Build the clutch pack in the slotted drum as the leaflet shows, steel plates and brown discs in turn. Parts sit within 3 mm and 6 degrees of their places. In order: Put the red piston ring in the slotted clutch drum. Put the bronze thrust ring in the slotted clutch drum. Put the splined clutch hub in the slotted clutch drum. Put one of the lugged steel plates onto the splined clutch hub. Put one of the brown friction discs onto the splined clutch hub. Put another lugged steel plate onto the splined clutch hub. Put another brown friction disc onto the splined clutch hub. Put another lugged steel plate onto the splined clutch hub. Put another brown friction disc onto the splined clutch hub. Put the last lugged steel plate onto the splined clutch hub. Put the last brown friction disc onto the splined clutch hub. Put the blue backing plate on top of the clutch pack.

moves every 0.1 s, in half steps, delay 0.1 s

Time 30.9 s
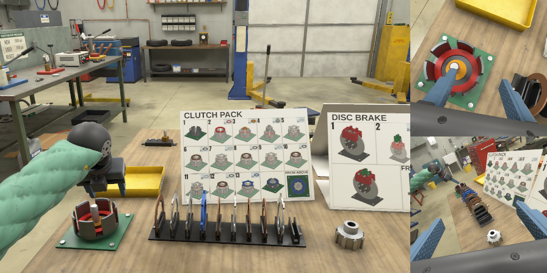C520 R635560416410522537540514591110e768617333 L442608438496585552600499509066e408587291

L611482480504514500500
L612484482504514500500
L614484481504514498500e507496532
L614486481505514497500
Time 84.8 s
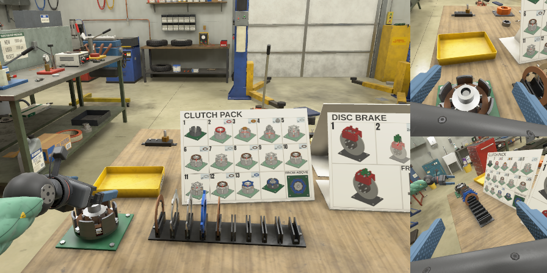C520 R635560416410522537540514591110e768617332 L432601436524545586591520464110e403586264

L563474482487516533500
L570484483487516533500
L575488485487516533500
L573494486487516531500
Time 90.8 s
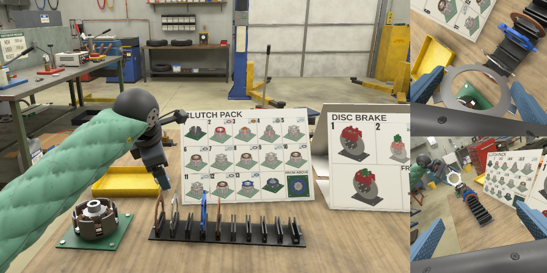C520 R634560416410522537540514591110e768616333 L470588435515582556534549420102e410588298

L430488513508490462500
L432496512507492465500
L429500511507492465500
L429506511506490463500
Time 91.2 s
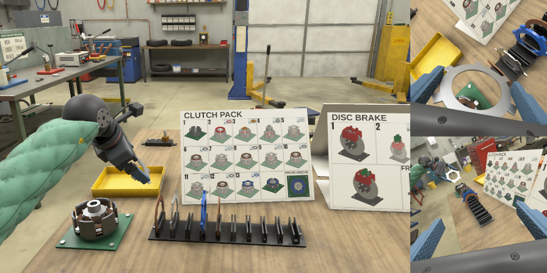C520 R634560416410522537540514591110e768616332 L455587438531573561551541425102e407589289

L432512512507490465500e493502472
L432518512509490464500
L429522511509490464500
L431532510507490465500
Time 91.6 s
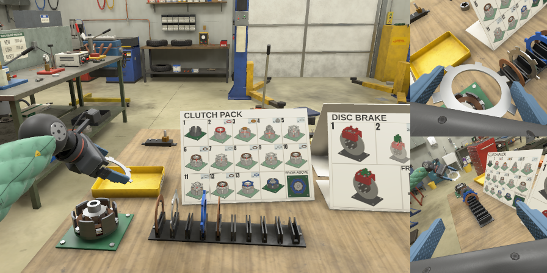C520 R634560416410522537540514591110e768616332 L440591440544559567566529431102e406590281

L436544510506490463500
L446554509506490463500
L461566506507490465500
L473572504508490467500
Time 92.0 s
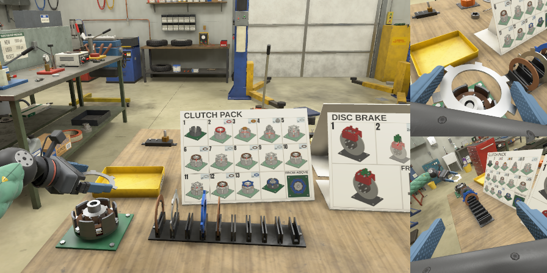C520 R634560416410522537540514591110e768617332 L428603443553544573576513437102e405592277

L486568503507492470500
L492560502505494475500
L497544499504496482500
L502528499502498490500
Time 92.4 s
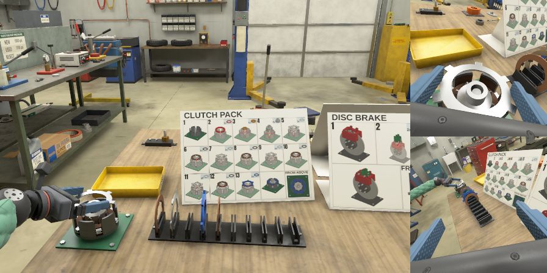C520 R634560416410522537540514591110e768617332 L426616443556531577580502441102e405596275

L503510496500498496500
hold
L503496496
hold
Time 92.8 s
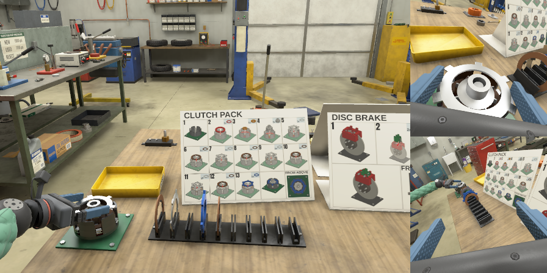C520 R634560416410522537540514591110e768617332 L426618443556530577581500441102e405596274

hold
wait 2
L504494498
hold
L504494498502500499500
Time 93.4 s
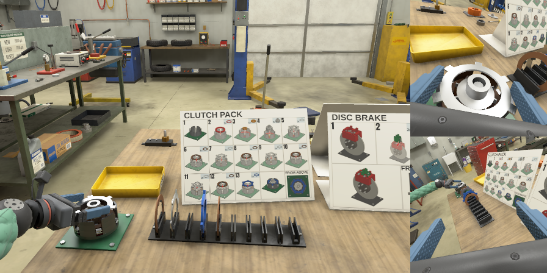C520 R634560416410522537540514591110e768617332 L426618443556530577581500441102e405596274

hold
hold
L501502497502502499500
L501506497503502501510
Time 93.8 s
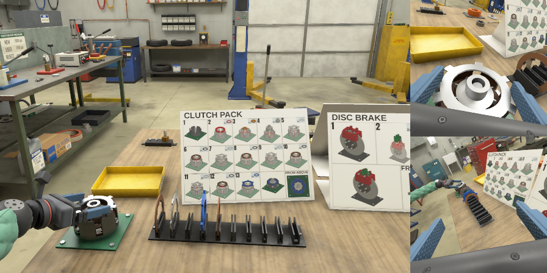C520 R634560416410522537540514591110e768617332 L426618443556529577581500441102e405596274

L502504499503502501500
hold
hold
L503492496
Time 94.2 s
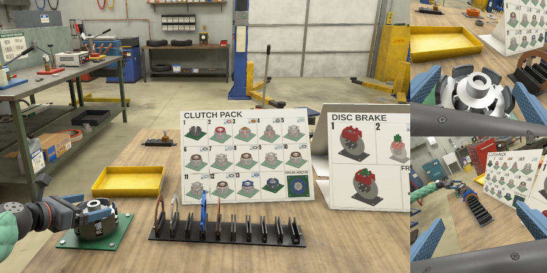C520 R634560416410522537540514591110e768617332 L426620443557528577580501440110e405597275

L498478492
L496460487
L498438479497504513500
L509424473494508523500
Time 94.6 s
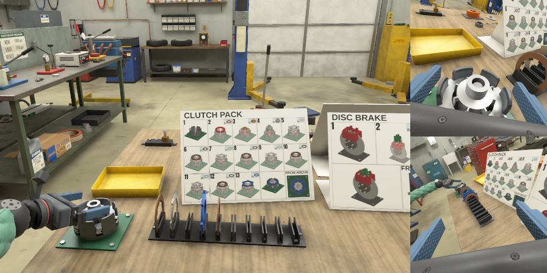C520 R634560416410522537540514591110e768617332 L425615442557528577580501440110e404594273

L527426473492510533500
L546442475491512536500
L565456479492512538500
L577468479492512538500
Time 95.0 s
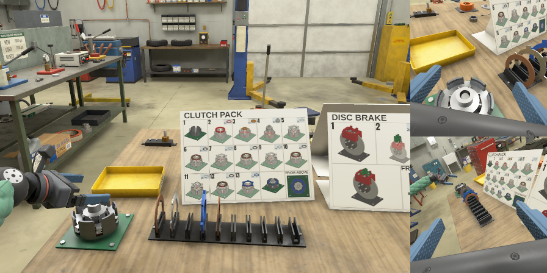C520 R635560416410522537540514591110e768617332 L432602437554546571573515434110e404591272

L589478482490512538500
L595484484490512538500
L605492486491512536500e509504554
L610496487491512536500
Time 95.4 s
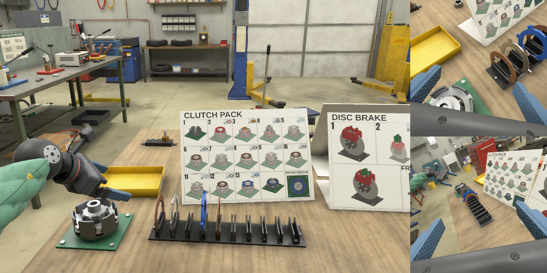C520 R634560416410522537540514591110e768617333 L450598434545563563561530427110e405590278

L612498487492512538500
L610502487490512538500
L610502487490510538500
L611500489491510536500
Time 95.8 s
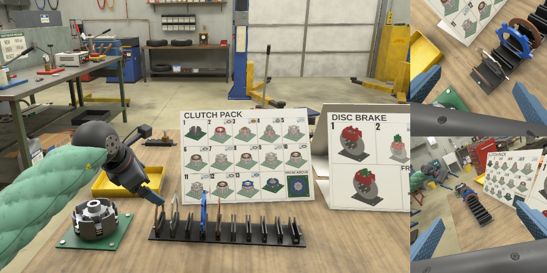C520 R634560416410522537540514591110e768616333 L472599432531577555546539420110e408592291

L611500489491512536500e535504601
L605502490489512537500e538500602
L601506492490512538500e545496607
L593512494490512538500
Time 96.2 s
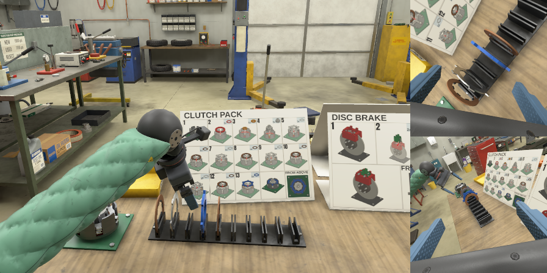C520 R634560416410522537540514591110e768617333 L494600430513586548528543414110e415592310

L584516498492512538500
L572526502492512538500
L555534506491510536500
L541542511491510536500
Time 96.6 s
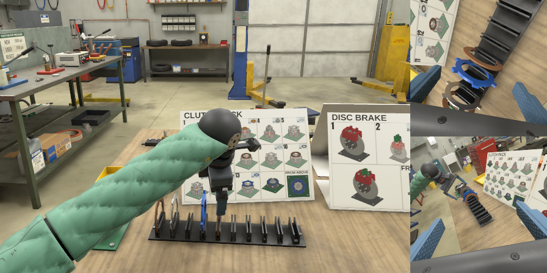C520 R635560416410522537540514591110e768616333 L510605430493590543509543410110e425592328

L522546513491510531500
L508546516493508526500
L497536513496506518500
L496524509497504513500
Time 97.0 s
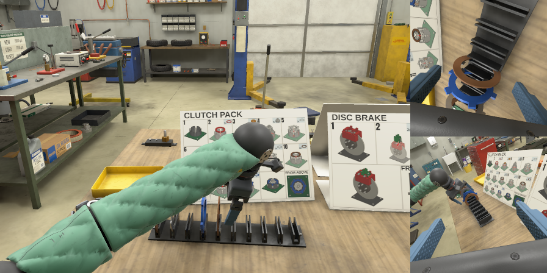C520 R635560416410522537540514591110e768616333 L514615434477589539495538408110e430593336

L495510503
L497502499
hold
hold
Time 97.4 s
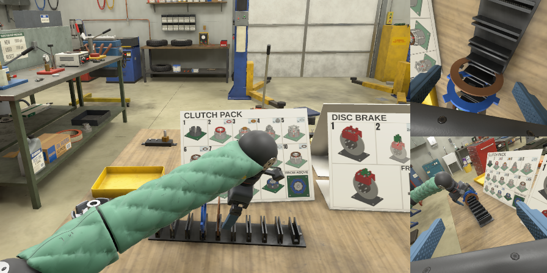C520 R635560416410522537540514591110e768616332 L514617434474589538492537408110e431593337

hold
hold
L497498499
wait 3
L495512503
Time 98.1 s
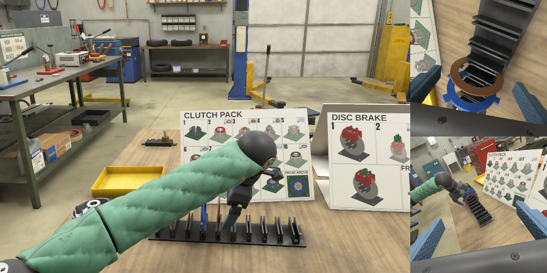C520 R635560416410522537540514591110e768616332 L513617435474589538492537408110e431593336

L491526509
L489538514
L488538517
L489534514
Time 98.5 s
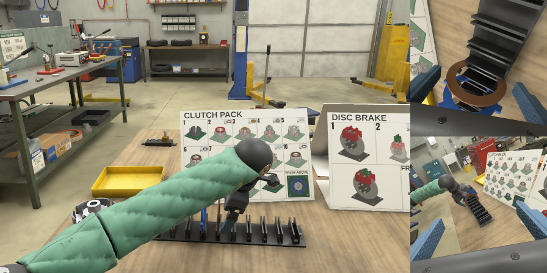C520 R635560416410522537540514591110e768616332 L511625438474589538492537408110e431596336

L491524509
hold
hold
hold
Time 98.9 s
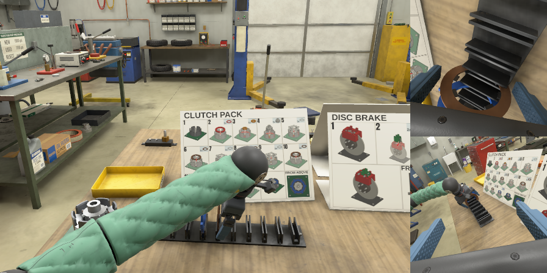C520 R635560416410522537540514591110e768616332 L510628439474589538492537408110e431597336

L499498498500500500460
L499498498500500500460
L499498498500500500460
L501498497500500500490
L500490496500500500490
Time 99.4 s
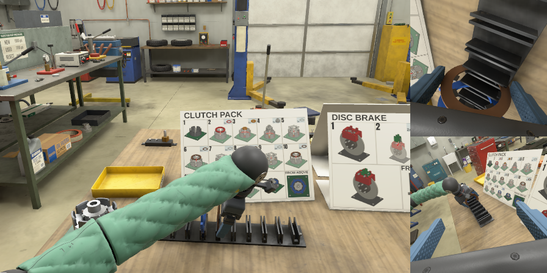C520 R635560416410522537540514591110e768616332 L510628439474589538492537408099e431597336

L499474489500500500490
L499448480501498497500
L499424471504496494500
L496406469507492487500
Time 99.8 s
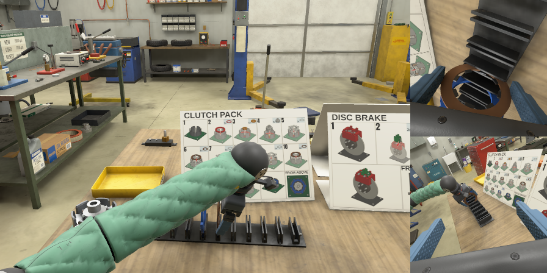C520 R635560416410522537540514591110e768616332 L510621437475589538493538408099e429594334

L488400468511488477500e480476474
L479406475514484470500e471480461
L464416482515484468500e470486454
L450432494513484469500
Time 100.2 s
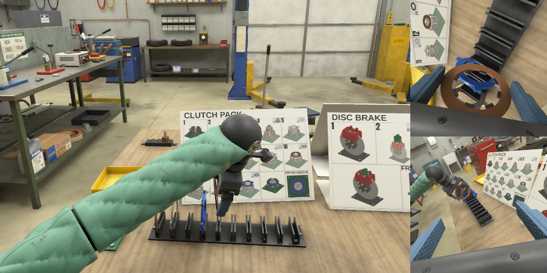C520 R635560416410522537540514591110e768616333 L507602431486589544509545411099e423589326

L436446501513484469500
L424456509515482468500
L420464511515484468500
L419470512514484470500
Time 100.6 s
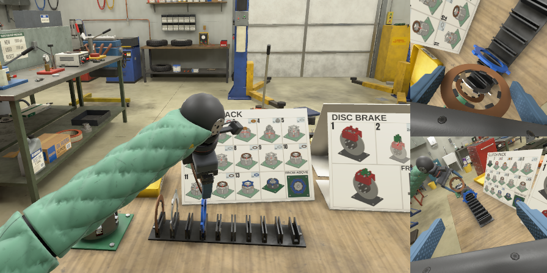C520 R635560416410522537540514591110e768616332 L493592432500586552530549418099e416589312

L416474511514484470500
L417480513516482470500
L417484513515482468500
L420492513513484469500
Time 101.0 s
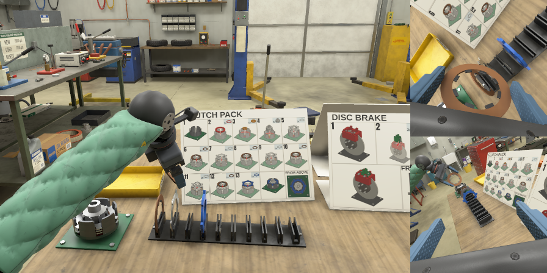C520 R634560416410522537540514591110e768616332 L476588435511579561550548428099e410590298

L417496513515484468500
L419502512516484470500e485496447
L416504511516482470500
L417510513516482470500
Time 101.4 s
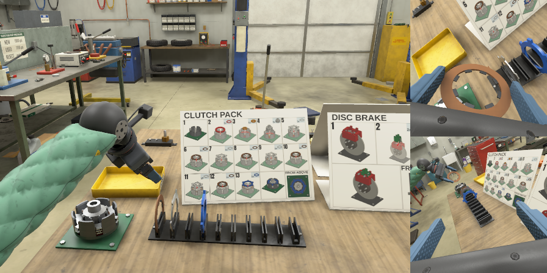C520 R634560416410522537540514591110e768617333 L459588438520569570568542440099e406590285

L419516512516482470500
L419524512514484470500
L419528512514484470500
L425538511514484470500
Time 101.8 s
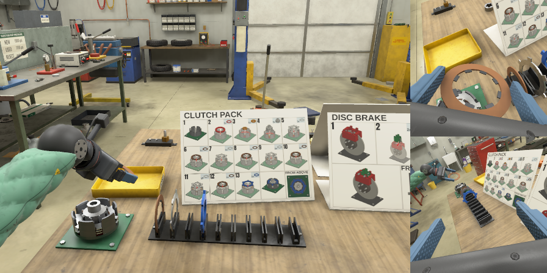C520 R634560416410522537540514591110e768617333 L441593441525556579583530453099e405589275

L436548510515482468500
L448558508515482468500
L464566504514484470500
L477566503513484473500
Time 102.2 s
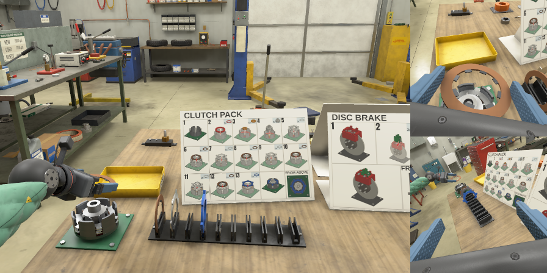C520 R634560416410522537540514591110e768617333 L428604443526541587593514466099e404590269

L487560502511486477500
L496550500509490482500
L499534498505494488500
L499516498504496494500
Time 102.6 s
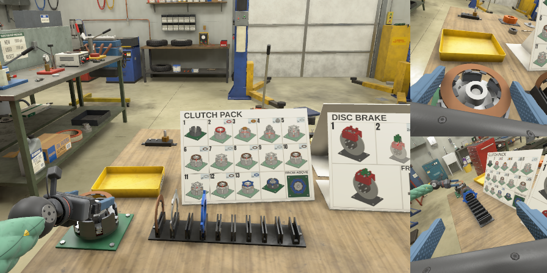C520 R634560416410522537540514591110e768617333 L425617444524531592597502475099e404591267

L502504499
hold
hold
hold
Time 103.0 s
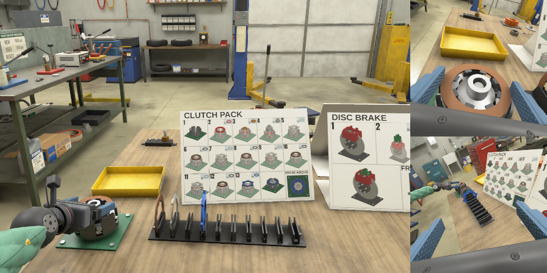C520 R634560416410522537540514591110e768617333 L425618444523530593597500476099e404591267

hold
hold
L505494497
L506492499
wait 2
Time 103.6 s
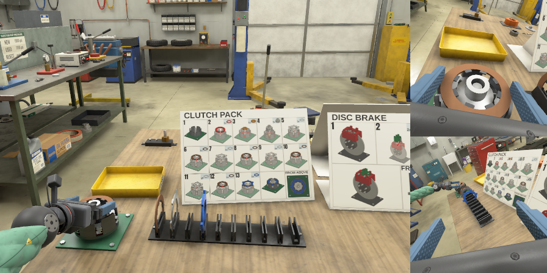C520 R634560416410522537540514591110e768617333 L426618444523530593597500476099e404591267

hold
L501502497502502499500
L500508496502502499511
hold
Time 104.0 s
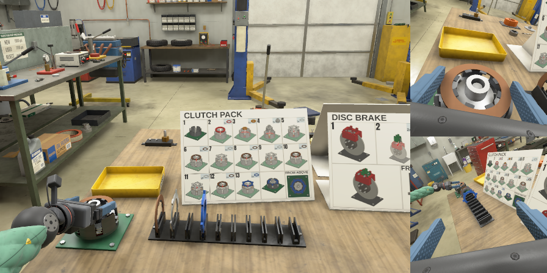C520 R634560416410522537540514591110e768617333 L426619444524529593597500475099e404591267

L501500497
hold
hold
hold
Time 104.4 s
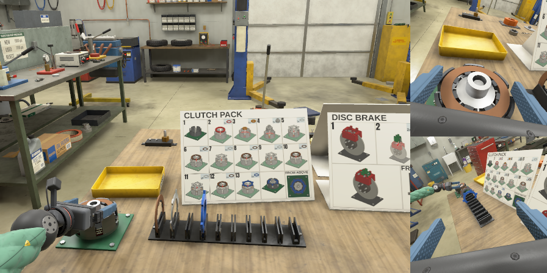C520 R634560416410522537540514591110e768617333 L426620444524529593597500475110e404591267

L501494497
L501480493
L500462487499502503500
L502438477496506511500
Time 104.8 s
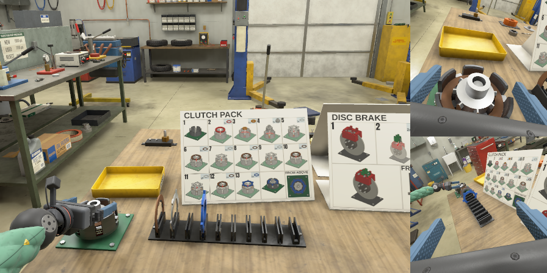C520 R634560416410522537540514591110e768617333 L425616443524529592597500474110e403590266

L507426470493510521500
L518424469490512530500
L531442473487514531500
L542452477487516533500
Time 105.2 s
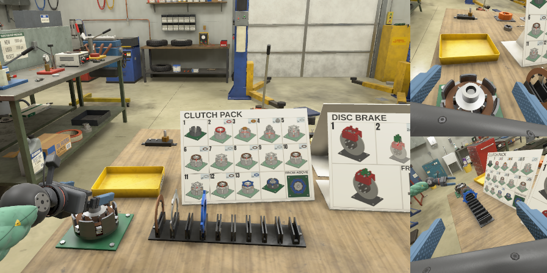C520 R635560416410522537540514591110e768617333 L429603437525540588593516466110e403586263

L548466480487516533500
L554474482487516533500
L559482484487516533500
L564488486487516533500
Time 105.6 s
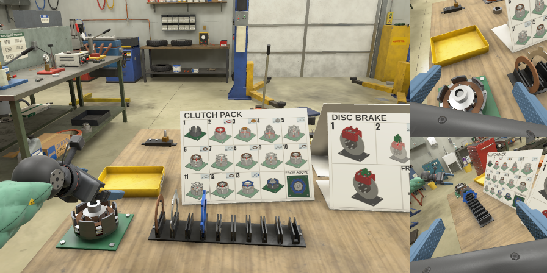C520 R634560416410522537540514591110e768617333 L439598434524554581582533454110e403587266

L565494487487514533500e504512549
L569496490487514531500e506512553
L571498489486516534500
L572500488486516534500
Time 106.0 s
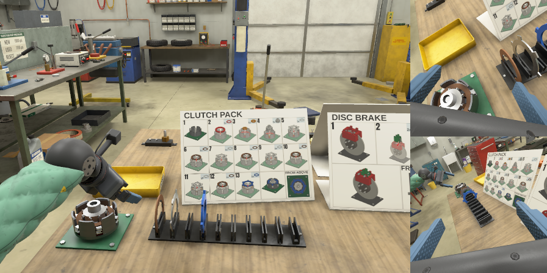C520 R634560416410522537540514591110e768616332 L453598432518566573567546442110e404589274

L570500487487516533500
L571500489487516533500
L569498490487516533500
L567500491486516534500
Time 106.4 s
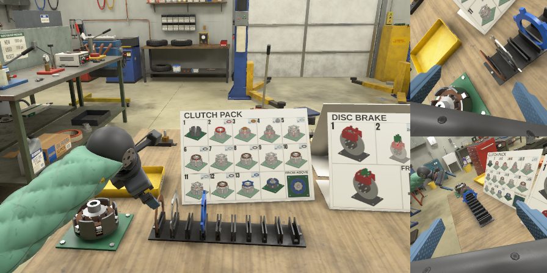C520 R634560416410522537540514591110e768616332 L467599430509575565547555431110e407592286

L561502492487514531500
L558508496487514533500
L553512498487514533500e523506573
L547518504486516534500
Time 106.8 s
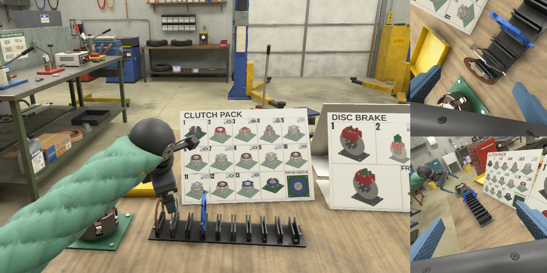C520 R634560416410522537540514591110e768617333 L479601429497582558526556422110e411593299

L538522508487516533500
L529530513487516533500
L519540515488514530500
L507544519489512528500
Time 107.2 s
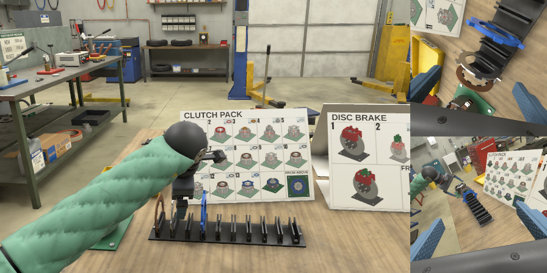C520 R635560416410522537540514591110e768617333 L484608432483584551504552415110e415595310

L499542521491510522500
L495532516495506516500
L495520512496504511500
L496508504
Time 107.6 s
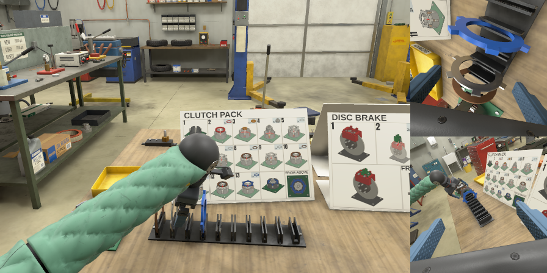C520 R635560416410522537540514591110e768617333 L484615436475584548493548413110e418596315

hold
hold
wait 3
L499498498
hold
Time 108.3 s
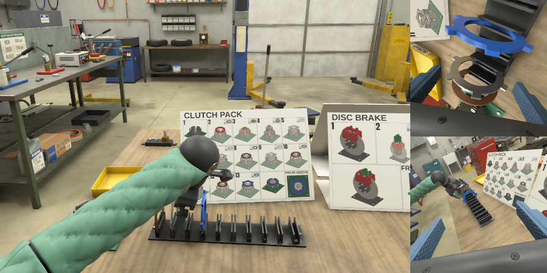C520 R635560416410522537540514591110e768617333 L483616436475584548493548412110e418597315

hold
L501496497
hold
L502498499501500502500
L501510506500500504500
L498526514500500504500
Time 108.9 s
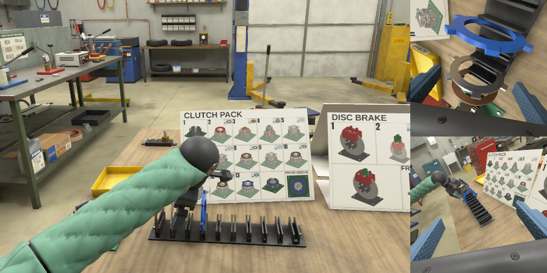C520 R635560416410522537540514591110e768617333 L483617436474584548492548413110e418597316

L494536519500500504500
L490536521
L492528515
L493522513
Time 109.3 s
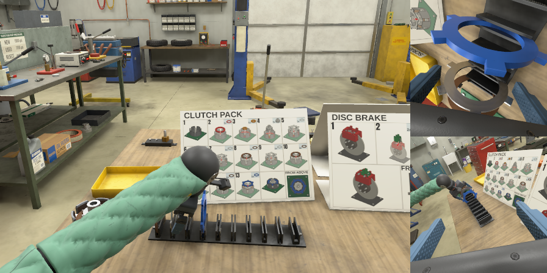C520 R635560416410522537540514591110e768617333 L482625441472583548491547412110e419600317

L496510504
hold
hold
L502496499500500500460
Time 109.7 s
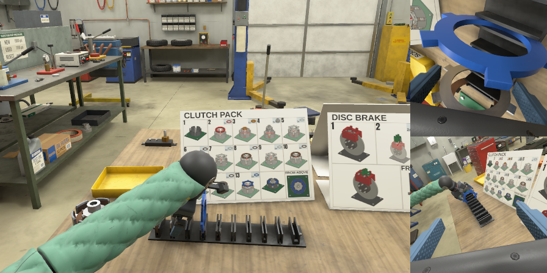C520 R635560416410522537540514591110e768617333 L481626442472583548491548413110e419600317

L502496499500500500460
L502496499500500500460
L501496497500500500460
L499496498500500500490
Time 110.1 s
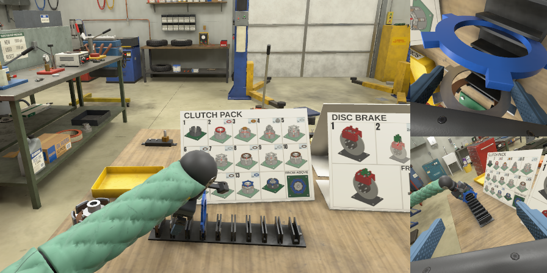C520 R635560416410522537540514591110e768617333 L481626442472583548491547412102e419600317

L499496498500500500490
L501494497500500500490
L501480493
L502462486
